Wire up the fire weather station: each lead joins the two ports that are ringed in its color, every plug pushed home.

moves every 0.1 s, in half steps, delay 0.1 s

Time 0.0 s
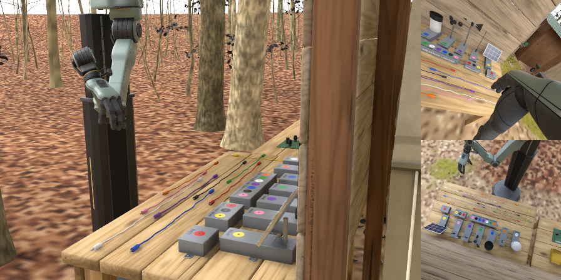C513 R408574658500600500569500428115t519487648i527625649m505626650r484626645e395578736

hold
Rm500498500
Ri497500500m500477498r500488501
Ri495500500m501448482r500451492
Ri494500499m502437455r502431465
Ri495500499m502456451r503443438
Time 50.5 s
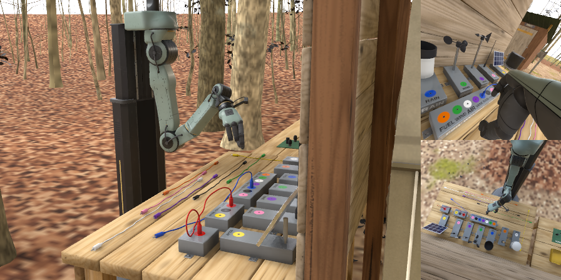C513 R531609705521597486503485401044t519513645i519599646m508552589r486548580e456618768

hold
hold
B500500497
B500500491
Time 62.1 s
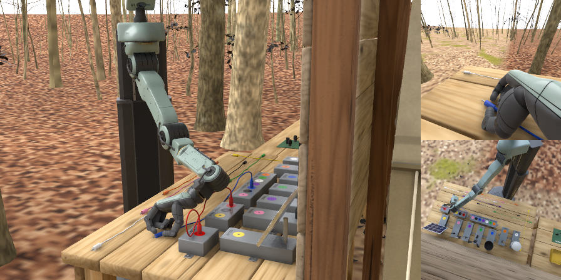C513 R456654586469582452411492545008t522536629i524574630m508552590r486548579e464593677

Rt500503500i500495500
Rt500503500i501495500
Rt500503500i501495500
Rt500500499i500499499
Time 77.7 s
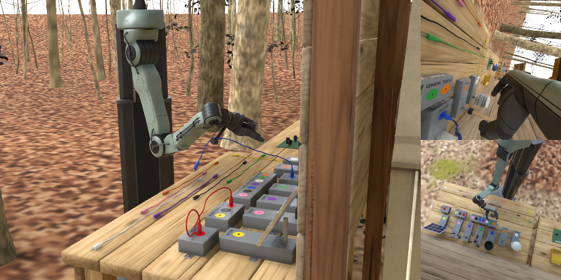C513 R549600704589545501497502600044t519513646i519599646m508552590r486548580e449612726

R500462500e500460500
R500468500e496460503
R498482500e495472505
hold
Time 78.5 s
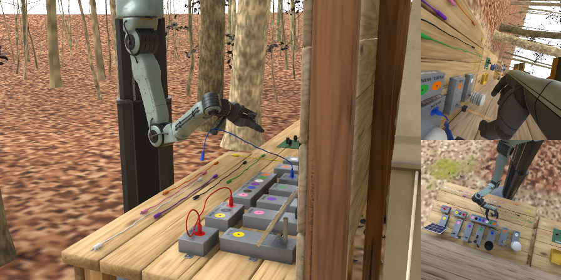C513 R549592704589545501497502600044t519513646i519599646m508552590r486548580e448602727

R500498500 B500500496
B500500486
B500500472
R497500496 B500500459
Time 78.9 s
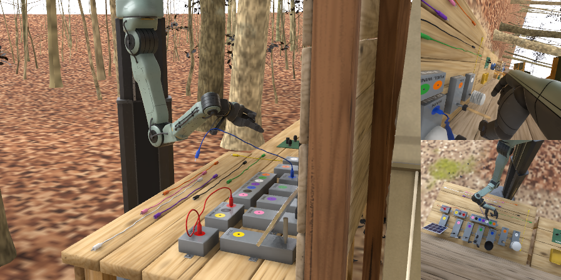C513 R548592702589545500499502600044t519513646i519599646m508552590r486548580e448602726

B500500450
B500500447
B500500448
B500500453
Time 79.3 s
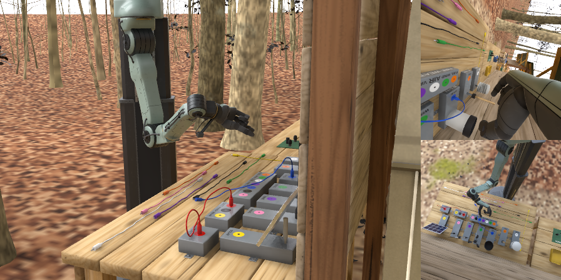C513 R537592685588545487513502599044t519513646i519599646m508552590r486548580e441602723

B500500463
B500500476
B499500490
R502500502 B493500499
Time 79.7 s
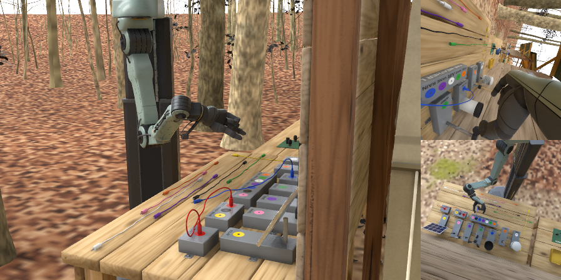C513 R527592673586545477525502597044t519513646i519599646m508552590r486548580e436602722

B481500501
B469500501
B458500500
B451500500
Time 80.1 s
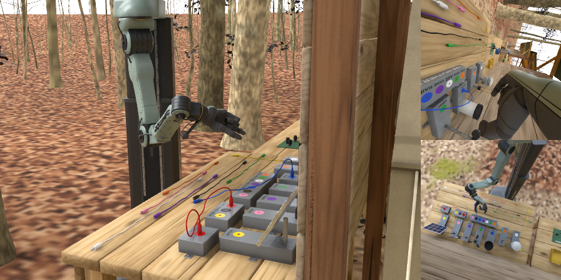C513 R528592679586545477525502597044t519513646i519599646m508552590r486548580e437602729

R501498504 B448500500
B449500500
B453500499
B461500499
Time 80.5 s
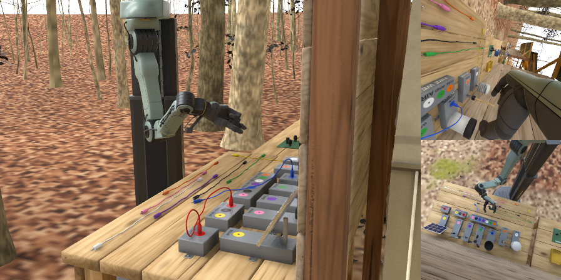C513 R531592702586545477525502597044t519513646i519599646m508552590r486548580e440602751

B472500500
B485500500
B496500503
B501500514
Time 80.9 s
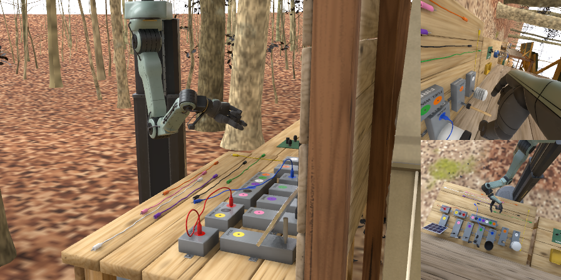C513 R533591715586545476525503597044t519513646i519599646m508552590r486548580e442602764

B501500528
B500500541
R503498508 B500500549
B500500554
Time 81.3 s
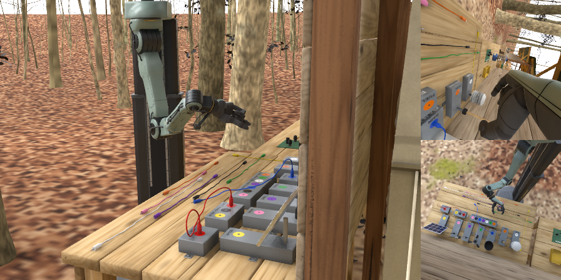C513 R539592722588545483518502598044t519513646i519599646m508552590r486548580e445602765

B500500554
B500500550
B500500542
B500500531
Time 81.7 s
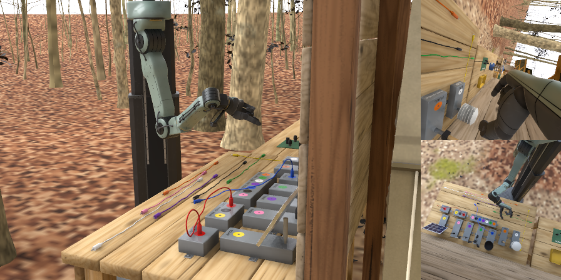C513 R552592741589545497502502600044t519513646i519599646m508552590r486548580e452602768

B500500517
R497500496
hold
hold
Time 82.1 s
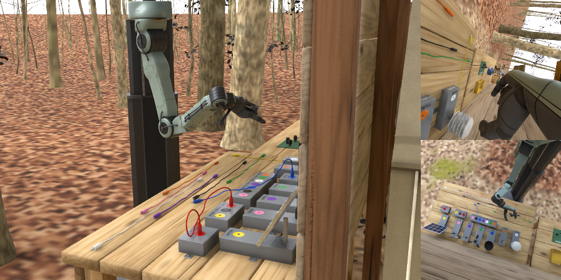C513 R556592749589545503496502600044t519513646i519599646m508552590r486548580e455602769

hold
hold
R489498494507512507500t500502497i500497494
R477498485516526514500t501506490i501493489
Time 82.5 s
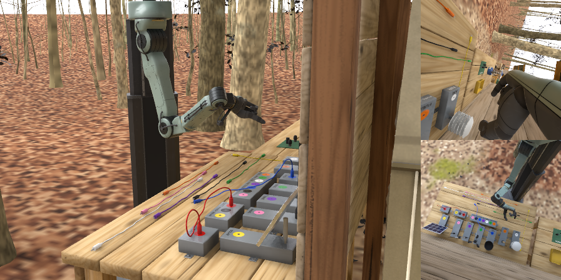C513 R556592749589545503496502600044t519513646i519599646m508552590r486548580e455602769

R473504482521536517500t502509485i502491486
R473510482525542520500t502510487i502491490
R473514480528546522500t502509493i502491495
R474516478527546520500t501508498i500498499
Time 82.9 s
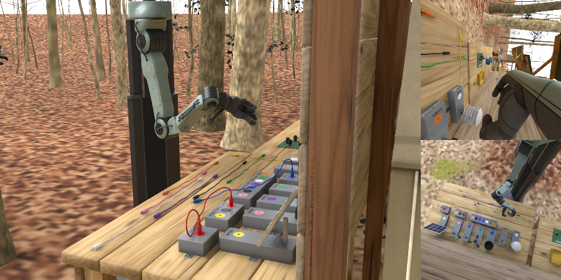C513 R550593745582557489522488597028t521523631i522588631m508552590r486548580e449604774

R474518478529546518500i500497500
R474518478531546515500t499494503i500499500m500500499r500500499
R474518476531546515500t500498499i501494499m500500497r500500497
R476518475531546515500t500501499i500498500m500501500r501500500
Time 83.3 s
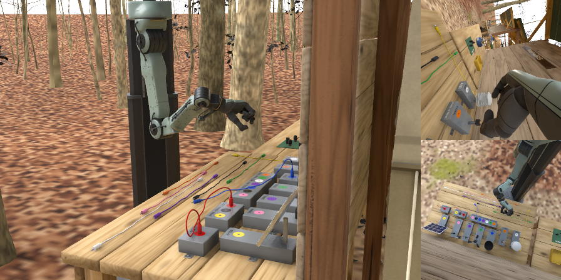C513 R544598739566571478556472578020t522529630i523583630m508552590r486548580e442605781

R476518475532546513500t501502498m500500501r500500501
R476520473532546511500t501504499i500498500m500500499r500500499
R475518471532546509500t500502500i500501500m500500501r500500501
R476520473531548507500i500499500m499500500r500501500
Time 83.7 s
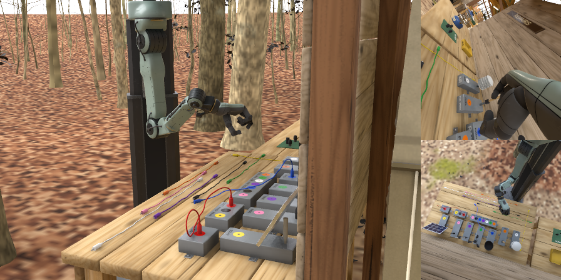C513 R537602734550583477581464545018t522529628i523581630m508552589r487548579e437606786

R476520473533548507500i500501500m500500501r500500501
R475520471533546507500
R475520469533546505500
R473522470533548503500
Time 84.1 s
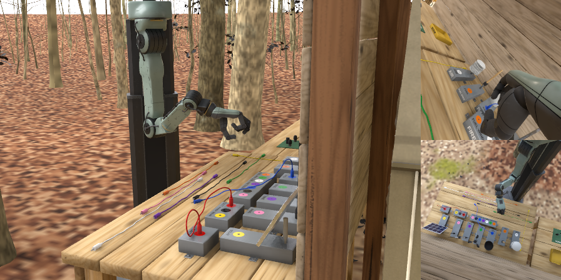C513 R531607728538591484592462503017t522531629i523581630m508552589r487548580e434606790

R473520472531548503500
R473520472531546503500
R475522469533548501500
R475522469533548501500
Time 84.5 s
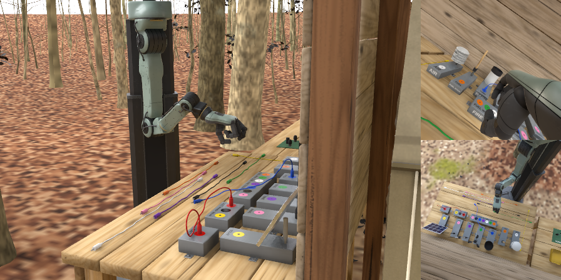C513 R525612722533594495586468461017t522531629i523581630m508552589r487548580e431606793

R473522470531548501500
R473522470529550502500
R473520470529550502500
R473520472526550500500
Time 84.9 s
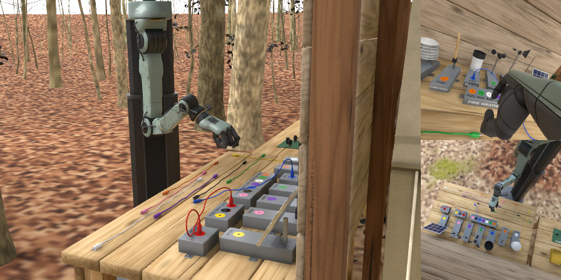C513 R520616716533594505568480430017t522531629i523581630m508552589r487548580e431606794

R473522472524552500500
R475522471525552502500
R475522471523554503500
R473522472521554503500
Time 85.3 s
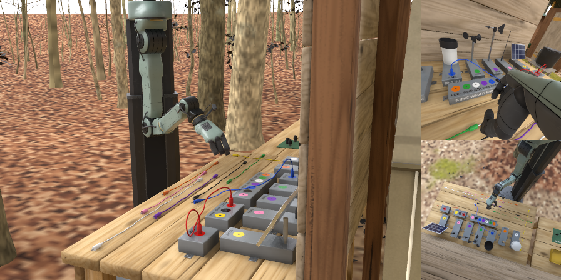C513 R513622709537592512531499405017t522531629i523581630m508552589r487548580e431606793

R473522472517554503500
R474522474515556504500
R476520473513556504500
R476520473509558505500
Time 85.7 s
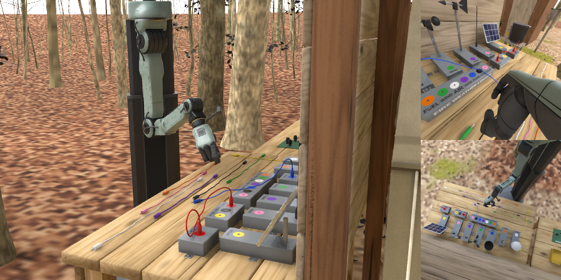C513 R507626703540591508489513402017t522531629i523581630m508552589r487548580e433606790

R476522475507558505500
R478522475503558506500
R478520475501556506500
R478520475497556507500
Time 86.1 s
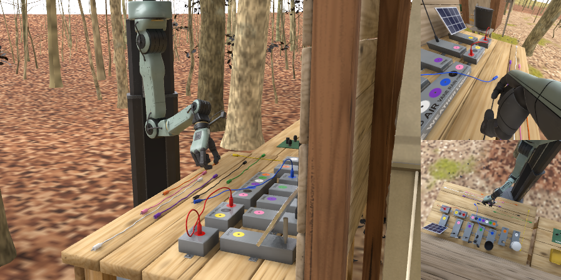C513 R501631697539592495447518417017t522531629i523581630m508552589r487548580e437606786

R478522475495558507500
R480522475491558507500
R480522475489556510500
R480522475487554510500
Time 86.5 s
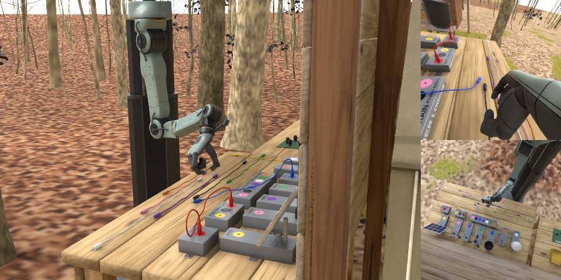C513 R496636690528593476416512447017t522531629i523581630m508552589r487548580e443605780

R482522476485554510500
R482524476481554511500
R484524476478552512500
R486524476478550512500
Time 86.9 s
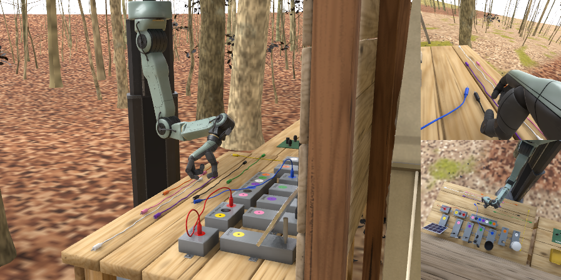C513 R490641684507590458401501485017t522531629i523581630m508552589r487548580e452603773

R486526478479542511500
R487526480483532509500
R492516489491518505500
R497504496498506500500
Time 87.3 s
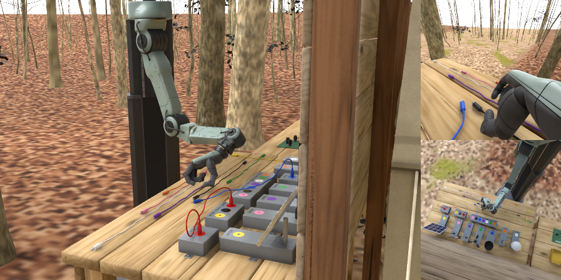C513 R486646679484582445402492518017t522531629i523581630m508552589r487548580e462599765

hold
hold
hold
hold
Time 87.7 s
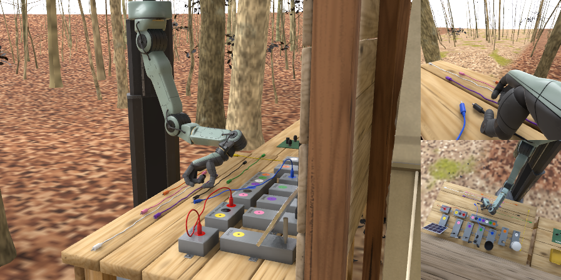C513 R486647678482582445402492520017t522531629i523581630m508552589r487548580e463598764

R500500502
R502500502
hold
hold
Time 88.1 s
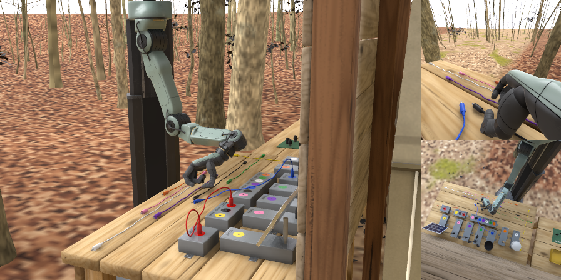C513 R486647678482582445402492520017t522531629i523581630m508552589r487548580e463598764

hold
R498504490
R495508479
R493514467
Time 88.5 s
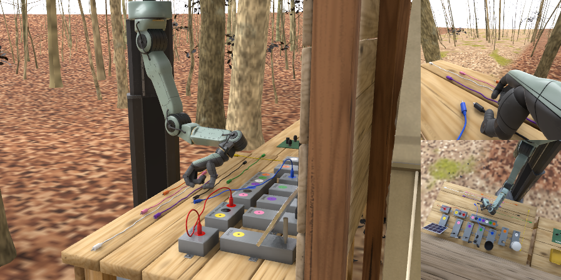C513 R486648677482582445402492520017t522531629i523581630m508552589r487548580e463598763

R494520460
R495522470
R496520484
R495516495
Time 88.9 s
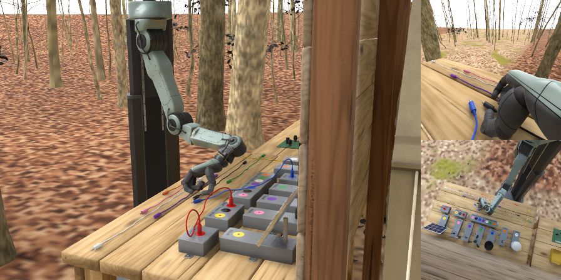C513 R484652670482582445402492520017t522531629i523581630m508552589r487548580e465596759

R498510498t500502500i500499500
R500506498t500505500i500496500
R500504498i500496500
R500502500i500496501
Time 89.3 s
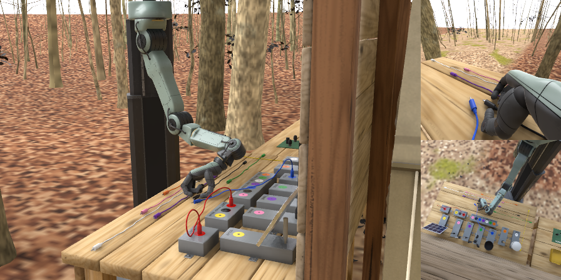C513 R484654669482582445402492520012t522534629i523579630m508552589r487548580e466596758

Rt500502500i500496501
Ri500495500
Rt500502500i501494500
Rt500503500i501494500
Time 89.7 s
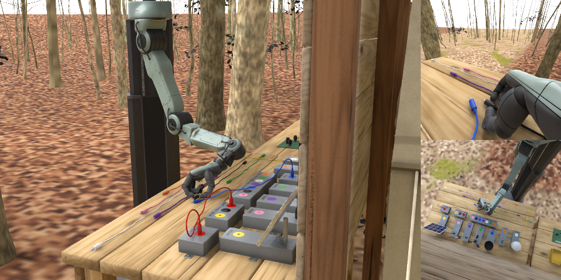C513 R484654669482582445402492520007t522537629i524573631m508552589r487548580e466596758

Rt500503500i501495500
Rt500503500i500494500
Rt500501499i500498499
Rt501505498i501494497m500500498r500500498
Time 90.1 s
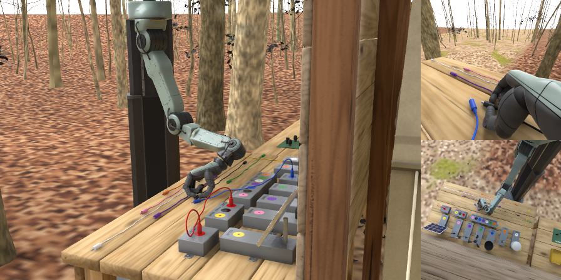C513 R484654669482582445402492520001t522539629i524567632m508552589r487548580e466596758

R500500500t501509496i502490495m500499496r500500496
R500494500t501510496i502490495
R500486500i502490494m500500496r500500496
R500474500t501508497i501492496m500500496r500500497
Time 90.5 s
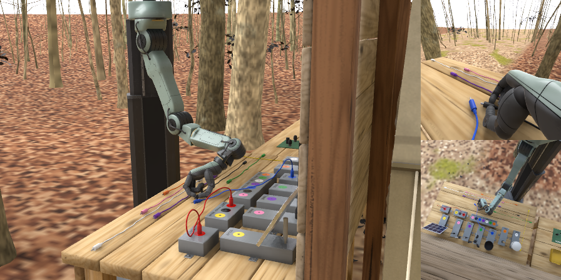C513 R484653670482582445402492520000t522540629i525566631m508551586r487548576e465596758

R500468500t501505498i501495497m500500496r500500497
R500478500m500500496r500501497
Rm500500496r500501497
Rm500500497r500501497
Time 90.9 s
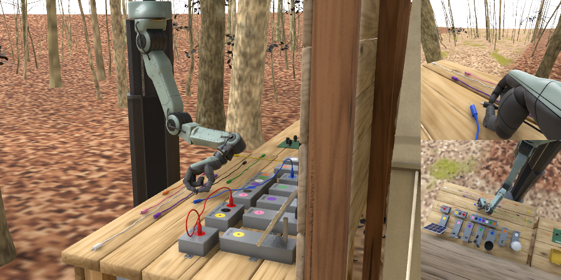C513 R484648670482582445402492520000t522540629i525566632m508552580r487549572e465596759

Rm500501497r500501497
R500496500500498502500
R500476498505492505500
R501452496511482506500m500501499r500501499
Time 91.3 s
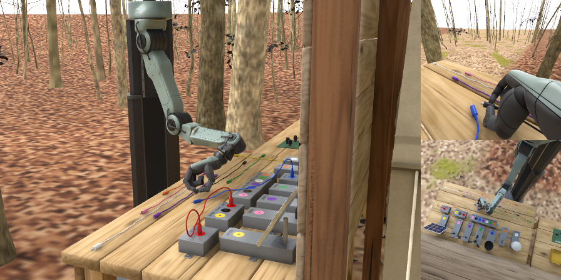C513 R484647669482582446402491519001t522540629i525566632m508553577r487550568e465596759

R501434492518470511500
R502424488523462517500t501506498i501494497
R505418483523458519500t501507497i501493496
R507416481521456519500t501508497i502492496
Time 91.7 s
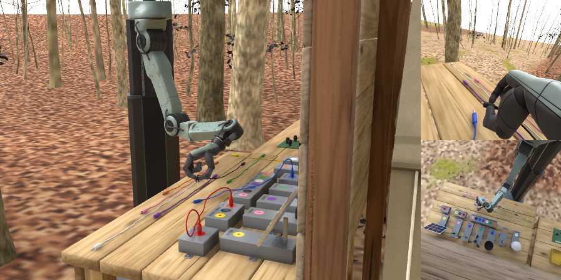C513 R485633668486588455402481493001t522540629i525566632m508554576r486551568e462598761

R509416478519454521500t501509496i502491495
R510414474518452522500t501510496
R512416470518452522500t501511495i501489493
R513418470516452522500
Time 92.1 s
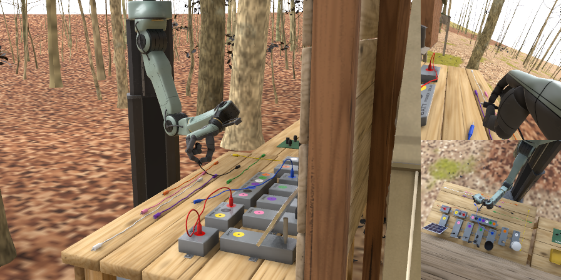C513 R487614663487593464415471456001t522540629i525566632m508554576r486551568e462598760

R517420465514450522500r500501500
R518420463514450522500
R520424458512450524500
R523428454508450525500
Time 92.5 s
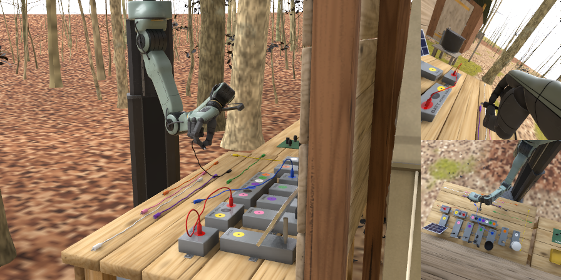C513 R490596655484594470443466425001t522540629i524566632m508554576r486552568e464595755

R526436447506450523500
R530444443506450523500
R532460434504450526500
R535478428502450526500
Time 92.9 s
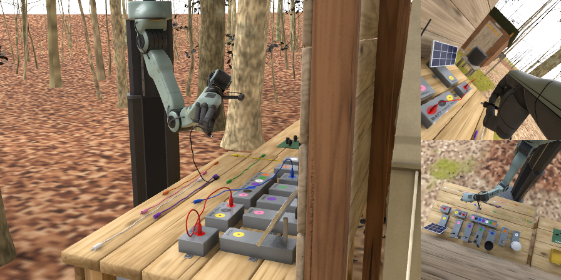C513 R496583643477592468482464408001t522540629i524566632m508554576r486552568e467590747

R537506425502450524500
R536532430500450524500
R531552439496450527500
R526566447494450527500
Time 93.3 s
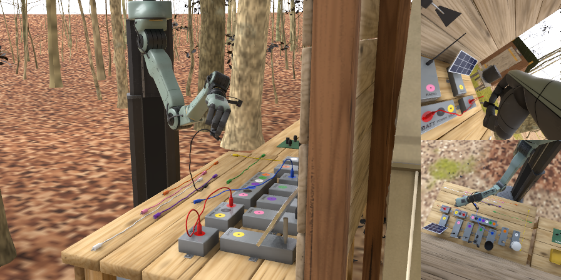C513 R502584628472588462519466408001t522540629i524566632m508554576r486552568e467586739

R524576456494450527500
R518582463492452528500
R515588469490454528500
R514592474488454530500
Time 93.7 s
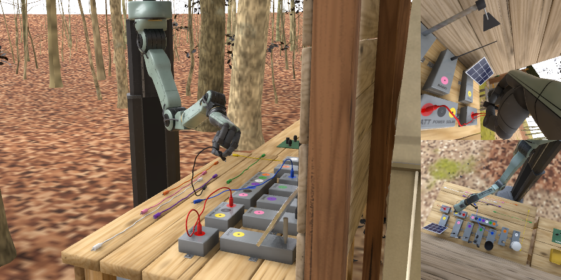C513 R508600616470578446562473426001t522540629i524566632m508554576r486552568e463587738

R513594480487454530500
R510596484487456532500
R504594489487460532500
R503588493485462531500
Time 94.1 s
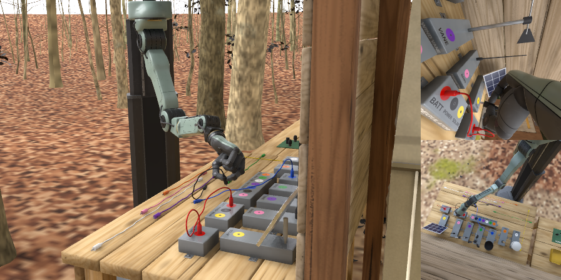C513 R510619610472565429588487453001t522540629i524566632m508554576r486552568e460589739

R502578498488470526500
R500564500491480520500
R500540502496488511500
hold
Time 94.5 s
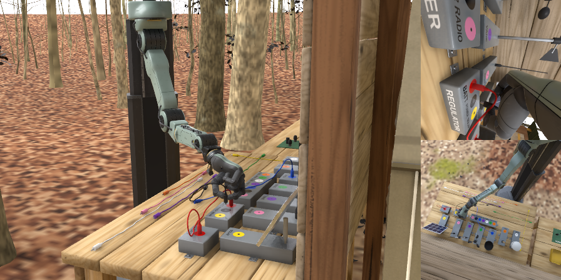C513 R511633609476554419596501472001t522540629i524566632m508554576r486552568e458589738

Rt501510496i502490495
Rt501507497i501493496
Rt501506498i501494497
R500506500
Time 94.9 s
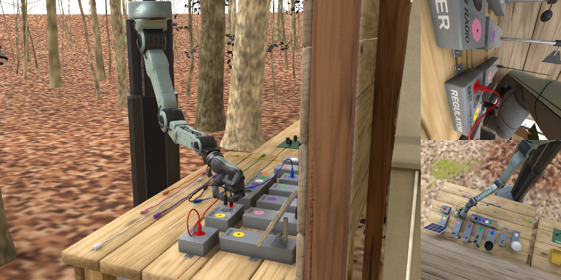C513 R511634609476554419596501473001t522540629i524566632m508554576r486552568e458589738

R500512500496500503500
R500512500497500505500
R500512502
R500508500
